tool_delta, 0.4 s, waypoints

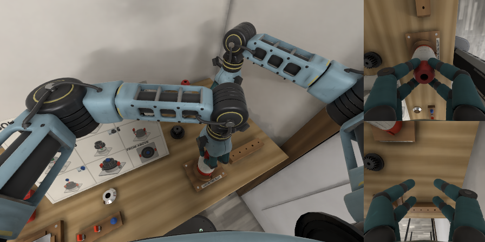R 157 412 423, 0 100 0, 88 0 47, 31, tips 18 -24 131, 19 24 131, -19 23 131, -19 -23 131. L 86 432 196, -1 100 0, 36 0 -93, 11, tips 20 13 129, 19 -14 130, -19 -13 130, -19 12 129. Base. Head -6 53. Camera 1334, 0 80 60, 100 0 0

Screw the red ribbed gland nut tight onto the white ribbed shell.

R500500500t500500500i500500500m500500500r500500500 L500500500499500611489t499481490i500530483m500528483r500472483 B500500500
